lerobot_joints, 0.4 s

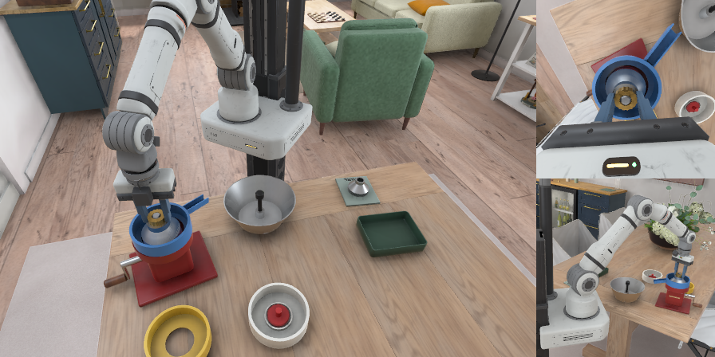R joints -14 36 86 0 58 163, 641 143 201, -1 0 -100, -52 85 0, 38. Torso joints 484. Base. Camera 972 600 756, -67 -35 -66, -47 88 0
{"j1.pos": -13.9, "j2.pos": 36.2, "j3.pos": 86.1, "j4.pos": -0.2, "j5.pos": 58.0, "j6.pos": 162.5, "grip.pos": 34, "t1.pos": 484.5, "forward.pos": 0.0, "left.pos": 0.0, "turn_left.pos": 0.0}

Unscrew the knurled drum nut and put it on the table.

{"j1.pos": -13.8, "j2.pos": 36.3, "j3.pos": 86.0, "j4.pos": 0.1, "j5.pos": 58.1, "j6.pos": 113.7, "grip.pos": 26, "t1.pos": 484.5, "forward.pos": 0.0, "left.pos": 0.0, "turn_left.pos": 0.0}
